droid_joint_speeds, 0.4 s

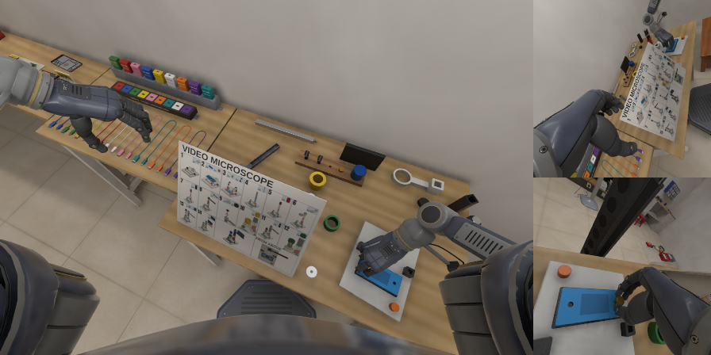R joints 92 65 -133 90 100 -66 -123, 215 -297 53, 1 2 -100, -49 87 1, 12, tips 15 35 124, 23 60 124, 6 62 125, -10 43 56, -22 42 51. L joints 75 68 -58 101 101 -99 -44, 401 291 392, 0 0 -100, -36 93 0, 70, tips 15 -5 125, 21 -89 126, 4 -89 125, -12 -90 122, -27 -89 109. Torso joints 749. Base. Head 0 60. Camera 99 0 773, 49 0 -87, 0 -100 0

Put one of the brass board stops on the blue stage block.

[0.00, -0.03, -0.01, -0.04, -0.01, 0.01, -0.02, 1.00, 0.000, 0.000, 0.000, 0.000, 0.000, 0.000, 0.000, 0.000, 0.000, 0.000, 0.000, 0.000, 0.000, 0.000, 0.000, 0.00, 0.00, 0.00, 0.00, 0.00, 0.00, 0.00, 0.27, 0.000, 0.000, 0.000, 0.000, 0.000, 0.000, 0.000, 0.000, 0.000, 0.000, 0.000, 0.000, 0.000, 0.000, 0.000, 0.000, 0.000, 0.000, 0.000, 0.00, 0.00]
